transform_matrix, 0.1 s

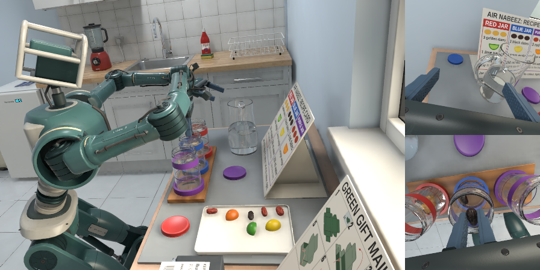R 429 -30 184, 0 0 -100, -30 -96 0, 17. L 619 253 216, 74 -56 -36, -60 -80 0, 110. Base. Camera 265 -1125 637, 17 90 -39, 96 -24 -12
right matrix: 0.955 -0.295 0.000 0.429 -0.295 -0.955 -0.004 -0.030 0.001 0.004 -1.000 0.184; gripper: 0.017
left matrix: 0.288 -0.602 0.745 0.619 -0.214 -0.799 -0.563 0.253 0.933 0.003 -0.359 0.216; gripper: 0.110
base: 0.000 0.000 0.000

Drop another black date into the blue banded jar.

right matrix: 0.937 -0.349 0.002 0.429 -0.349 -0.937 -0.001 -0.028 0.003 0.000 -1.000 0.136; gripper: 0.015
left matrix: 0.288 -0.602 0.745 0.619 -0.214 -0.798 -0.563 0.253 0.933 0.003 -0.359 0.216
